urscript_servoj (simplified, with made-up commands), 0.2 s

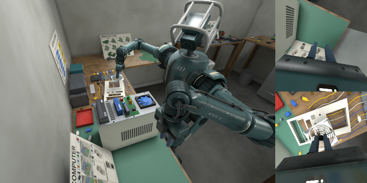R joints 95 75 -88 122 -96 90 63, 410 -331 187, 20 -6 -98, -28 -96 0, 17. L joints 127 70 -103 99 106 -110 38, 400 390 326, 0 0 -100, -14 99 0, 27. Torso joints 338. Base. Camera 607 616 759, -30 -74 -60, -93 36 2
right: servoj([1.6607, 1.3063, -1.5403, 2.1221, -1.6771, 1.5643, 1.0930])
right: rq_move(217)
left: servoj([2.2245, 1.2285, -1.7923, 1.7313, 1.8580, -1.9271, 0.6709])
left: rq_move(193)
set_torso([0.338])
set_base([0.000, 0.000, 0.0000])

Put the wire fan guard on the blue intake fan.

right: servoj([1.6882, 1.1770, -1.4969, 2.1737, -1.6280, 1.6349, 1.2678])
right: rq_move(234)
set_base([0.000, 0.000, 0.0001])
